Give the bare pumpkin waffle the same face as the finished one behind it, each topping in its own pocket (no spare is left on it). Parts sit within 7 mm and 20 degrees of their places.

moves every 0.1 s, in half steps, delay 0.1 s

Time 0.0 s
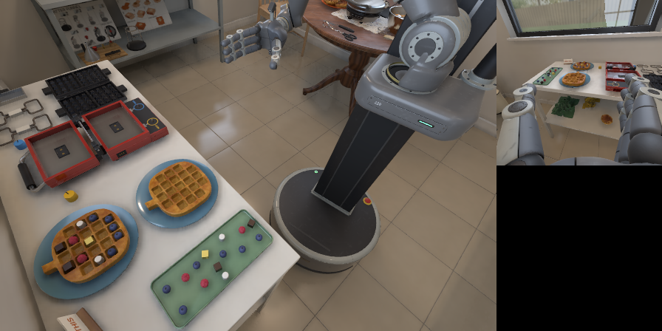C552 R507600445445515418418510556152t500408676i530590678m500590678r470590678e562502459

hold
Ri500503499r500503499
Ri500513494r500513494
Ri500520490r500520490
Ri500528483r500528483
Ri500522485r500522485
Ri500512491r500512491
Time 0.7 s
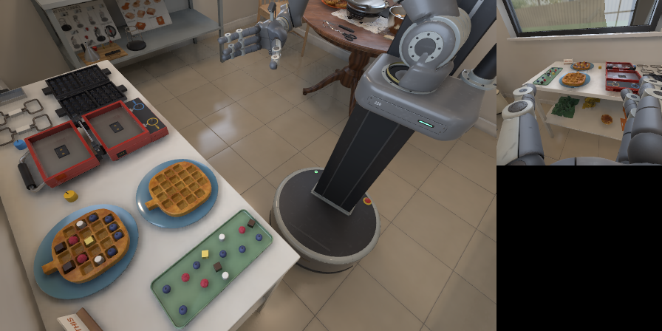C552 R507600445445515418418510556152t500407676i530615665m500590678r470615665e562502459

Ri500506495r500506495
Ri500503497r500503497
Rt500501500m500499500
R499502491t500509500i500502498m500491500r500502498
R501506477503500499500t500512500m500488500
R502510460505500498500t500511500m500489500
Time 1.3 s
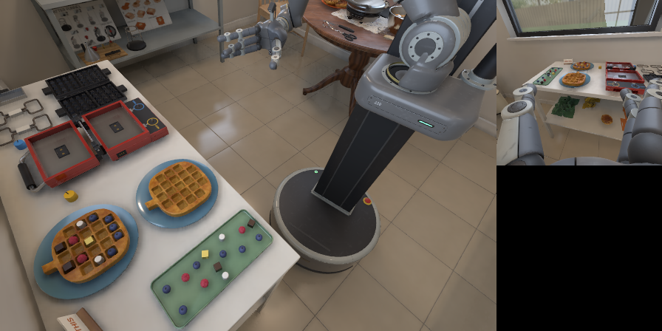C552 R507600445445515418418510556152t500408676i530622660m500589678r470622660e562502459

R503514442508500497500t500509499m500490499
R502516425511500494500t500507499m500489499
R501518411512500492500t500507499m500489499
R503520401514500493500t500507500m500488500
R503522401515502491500t500507500m500487500
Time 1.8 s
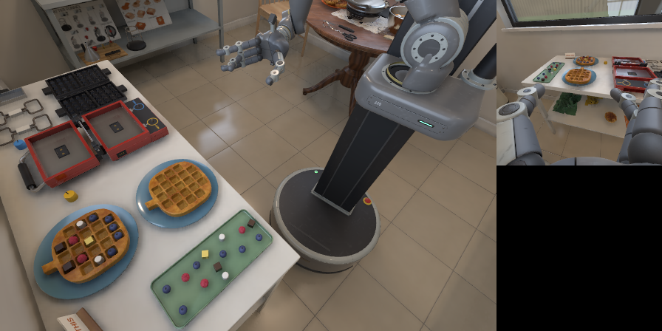C552 R508604427446523419418509557120t500425676i530622660m500568678r470622660e558497448

R503520401515502489500t500508500m500487500
R503520401517500490500t500509500m500487500
R503520401519500491500t500509500m500488500
R503522401517500490500t500509500m500488500
R503522401517500490500t500509500m500488500
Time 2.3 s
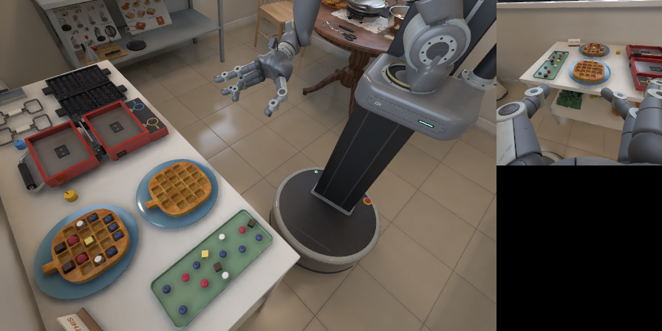C552 R509611399448540425420507559091t500435676i530622660m500549678r470622660e557488426

R502520403518500493500t500510500m500488500
R502522403517500492500t500510500m500488500
R502524403517502490500t500510500m500488500
R502524403517502490500t500511500m500488500
R503524401517502490500t500512500m500490500
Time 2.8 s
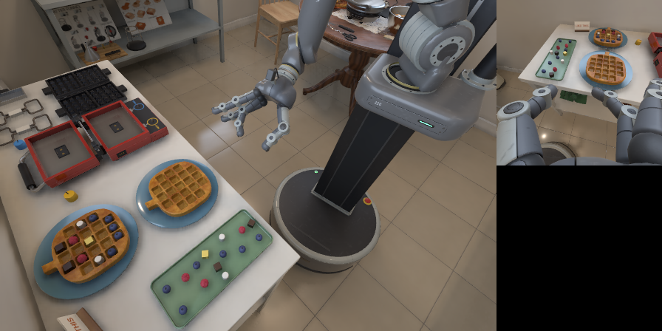C552 R509618372452556432421505561060t500448676i530622660m500532678r470622660e561483404

R502528403517500492500t500512500m500495500
R501530405517500492500t500512500m500497500
R501532407517502492500t500512500
R501534405516502494500t500513500
R502536414513500495500t500502500m500499500
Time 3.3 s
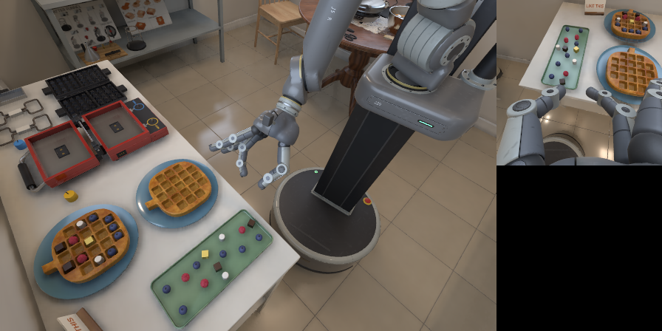C552 R510626345457570442421502562034t500465676i530622660m500522678r470622660e565483384

R502536429511500496500t500506498i500501499m500489497r500501499
R500528448508500497500t500505499i500503497m500499500r500503497
R500518463505502498500t500508498i500502498m500492497r500502498e497512477
R502512481t500515496i500499501m500483493r500499501e496508489
R500504496500500500500t500499501i500504497m500502501r500504497e500504496
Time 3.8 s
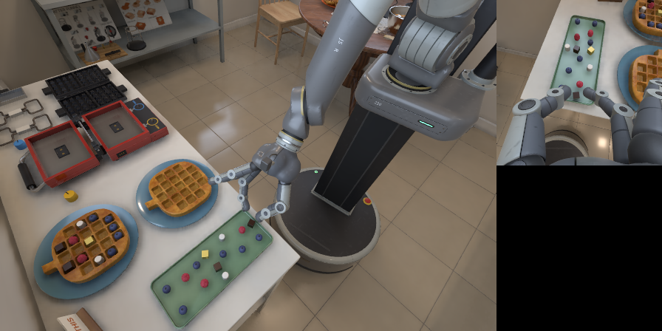C552 R511635327460576449422500562019t500474675i530621660m500517677r470621660e566488370

Rt500499502m500510504
Rm500514505
Ri500503497r500503497
R502510501
R506524502
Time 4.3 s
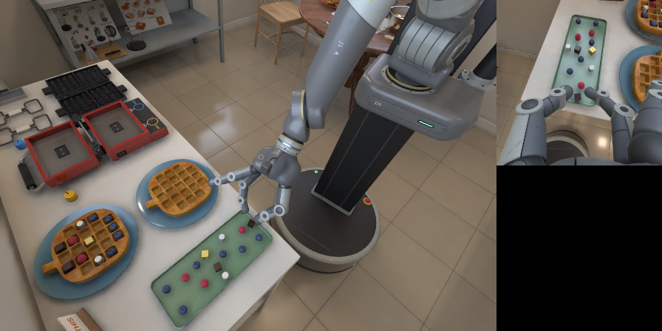C552 R511636326460576450422500562021t500476676i530623659m500521678r470623659e566488370

R506536502i500503497r500503497
R502544501i500504496r500504496
R502542501
R502532501
R500520500
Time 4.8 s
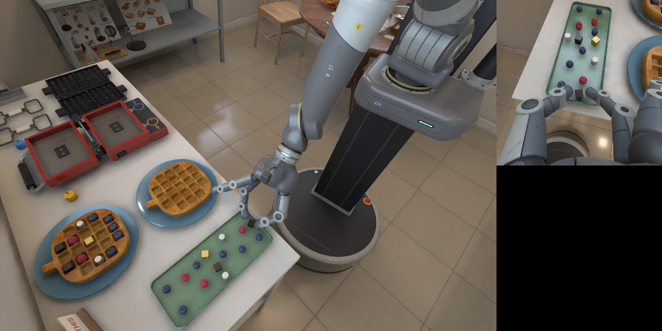C552 R512645326460577449422500562021t500476676i530622659m500521678r470622659e560496363

R500512500
R500506500
hold
Rt500501500i500503497m500499500r500503497
Rt500506500m500495500
hold
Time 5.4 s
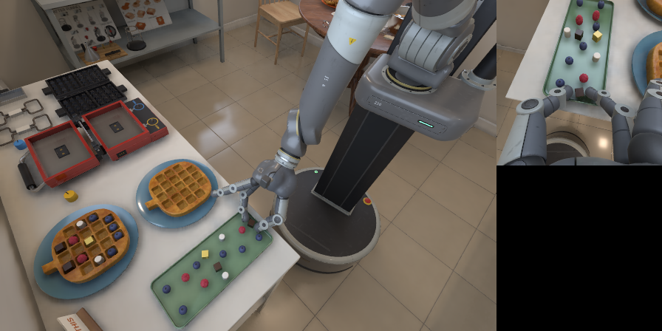C552 R512649326460576449422500562021t500476676i530622659m500521678r470622659e559499361

Rt500506500i500503497m500495500r500503497
Rt500501499m500499499
Rt500503498i500502498m500494497r500502498
Rt500504498i500498501m500493497r500498501
Ri500497503r500497503
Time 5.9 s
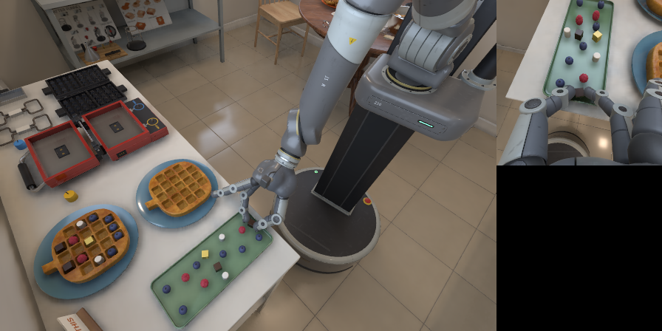C552 R512649326460576449422500562014t500481676i530621661m500518678r470621661e559499361

Ri500497503r500497503
Ri500499501r500499501
Ri500498501r500498501
hold
R500492500
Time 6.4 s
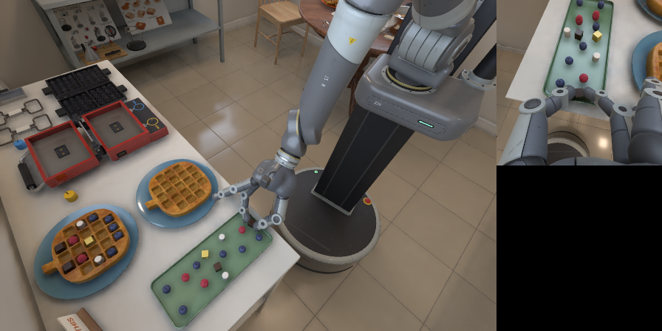C552 R512649326460576450422500562013t500481676i530614666m500517677r470615665e559499361

R500476500i500496503r500495503
R491460505i500494504r500494504e514466532
R476448509500502500500r500493504e518458545
R452448516500504500500r500494503e512464549
R427458523500506500500i500497501e493478551
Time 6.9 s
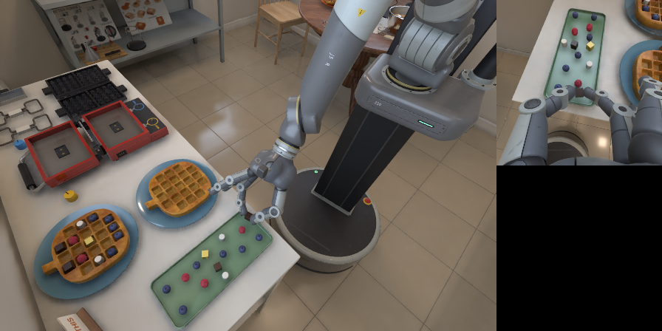C552 R509641327459576450422500563013t500481676i530609669m500517677r470609669e562492367

R409472529501506498500
R403480533500506500500
R403488534500508500500
R404494531500508500500
R402498532500508500500e459524541
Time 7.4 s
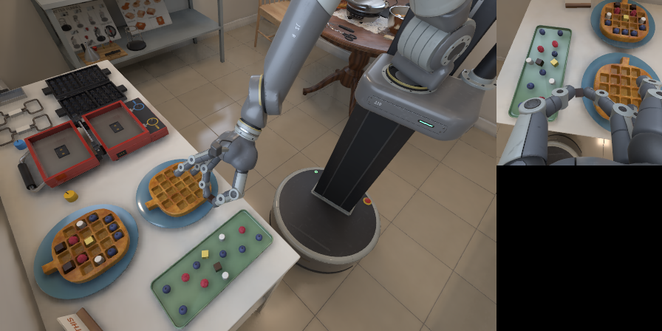C552 R482633336456577453427500568013t500481676i530606670m500517677r470605671e556491380

R403500533500508500500e457528545
R404504535499508502500e457534540
R403508533499506502500e456538538
R411512529500506500500e458540532
R424514526500506500500e466538524
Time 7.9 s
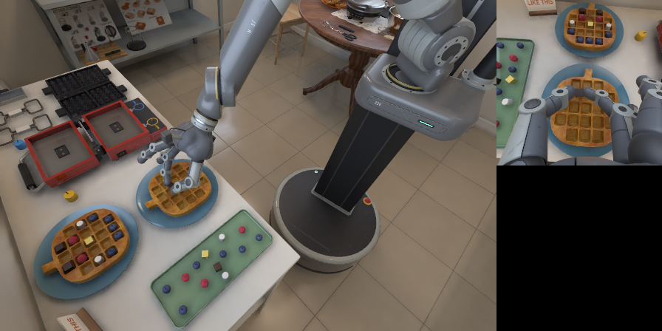C552 R458634344454577456431500572013t500481676i530606670m500517677r470605671e544500391

R447516517e473534512
R467516510e481526505
R483512504
hold
R500500500499502502500
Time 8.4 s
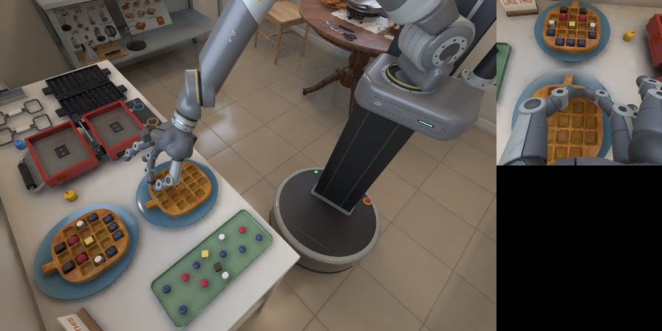C552 R444638349453577457433500574013t500481676i530606670m500517677r470605671e537508395

hold
hold
hold
R500502500500504500500
R501506498500508500500
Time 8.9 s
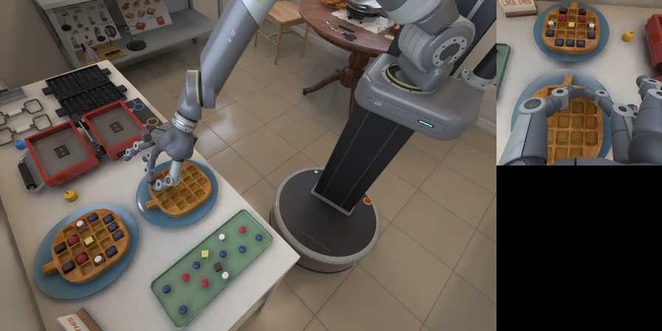C552 R444638349452576457434500575013t500481676i530606670m500517677r470605671e537508395

R502510496500514500500
R501512498502516501500
R501510498502514501500
R500508500500510500500
R500508500
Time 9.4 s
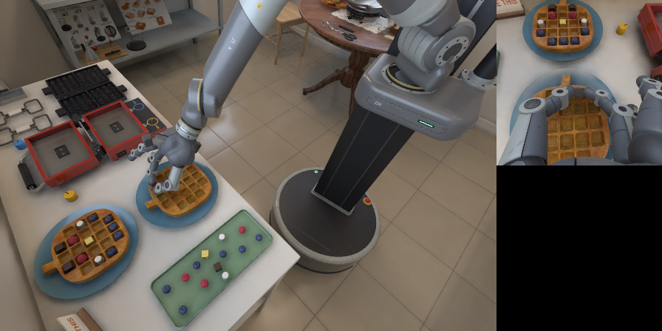C552 R444641348447577463443500582013t500481676i530606670m500517677r470605671e538509388

R500508500t500503499i500499501m500496499
Rt500501500i500500501m500499500
Rt500499500i500500499m500501500
R502500501t500498500i500500499m500502500
Ri500500499
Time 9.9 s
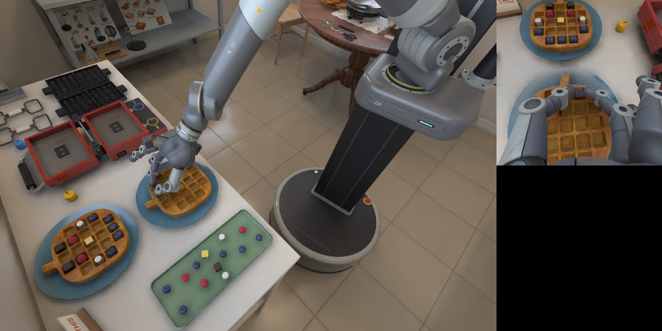C552 R444642348447576464444500583014t500480676i530606671m500518678r470605671e538509386

R500500500i500501500
Rt500499500i500504498r500504498
Rt500499500i500509495r500511493
Ri500512492r500515490
Ri500512492r500513490
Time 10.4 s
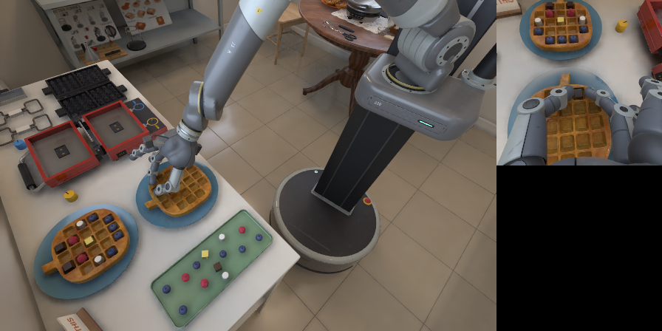C552 R444642348447577464444500583018t500478676i530612667m500519678r470611667e538509386

Ri500510493r500509493
R500498500i500506495m500501500r500506496
R501486498e503490514
R502470494t500498500i500502498m500502500
R512462477500506500500i500503497
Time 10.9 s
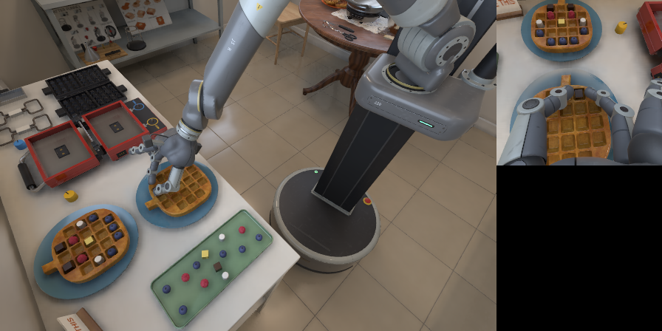C552 R444640348447576464444500583019t500478676i530622660m500520678r470624657e538509387

R524464454502510501500
R530478439504512502500e547480416
R531490437503514503500i500504496e549492406
R530494439501516503500e552500398
R531498437501516503500e557506396
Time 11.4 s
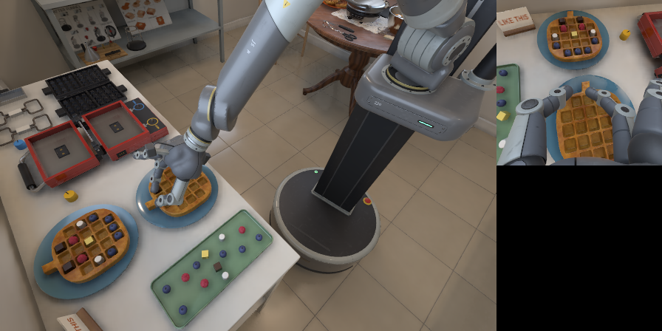C552 R450634336443576470452498588022t500476676i530622660m500521678r470624657e548503372

R532502435503516503500
R532502435503518503500
R534504432503518503500
R536506426503518503500
R538510421503520503500
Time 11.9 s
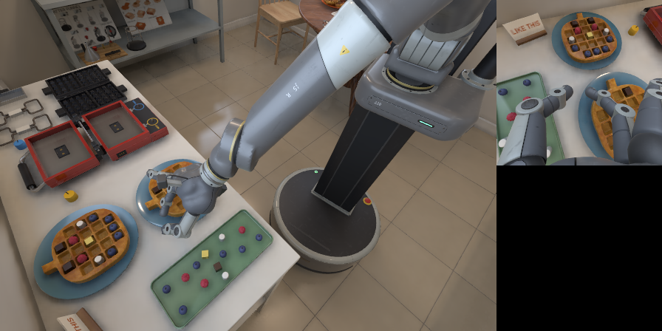C552 R460634317437575482468496595022t500476676i530622659m500521678r470624657e565507345

R542512411502522505500
R545514410504522506500r500501499
R540518421505518504500
R530522439503514503500
R516522463501508503500
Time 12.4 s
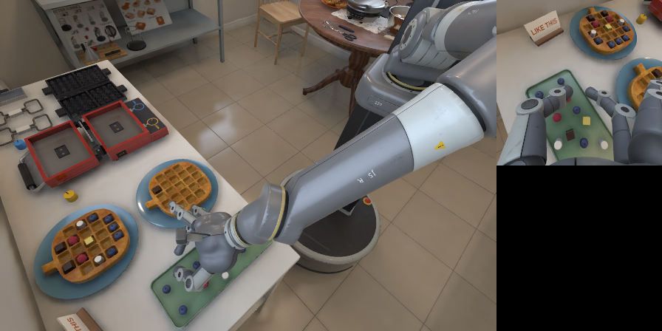C552 R471638296432574495485493599022t500476676i530622659m500521678r470625657e588521323

R509520478
Re496504500
R500502500500500500500
R499500502
hold
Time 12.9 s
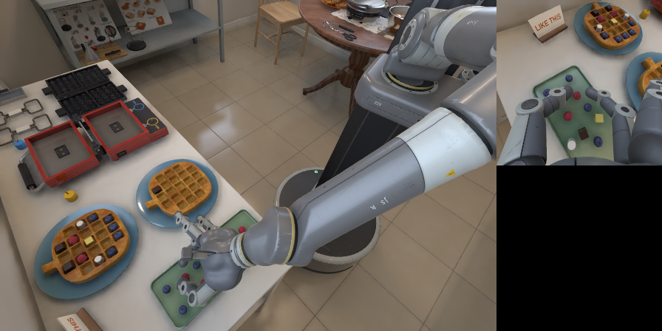C552 R473641291431573498489493599022t500476676i530622659m500521678r470625656e590526320

R502506501
R499518502
R500526500
R500528500
R500520500e492510499
